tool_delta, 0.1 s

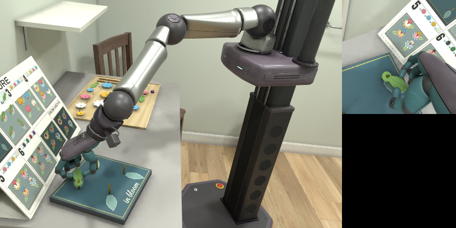R -196 571 640, 1 100 1, -95 2 -30, 12, tips 18 27 107, 18 64 108, 6 45 62, -10 42 56, -22 42 51. Base. Camera 1429, 5 48 88, 99 -11 0

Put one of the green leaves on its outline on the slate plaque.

R500500508500500500488t500508496i502491496m500499501r500500500l501499501 B500500500
